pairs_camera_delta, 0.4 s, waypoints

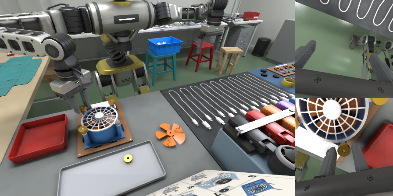R -231 30 505, 0 79 61, -44 54 -71, 31. L 318 -259 761, 0 80 60, -88 28 -38, 110. Base. Camera 1223, 0 -80 -60

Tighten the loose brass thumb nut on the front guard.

R: position x=+0 y=-1 z=+0 rotation rx=-0.1 ry=-0.5 rz=-0.2 grip=-31 | L: position x=+0 y=+0 z=-1 | base forward=+0 left=+0 turn_left=+0.0
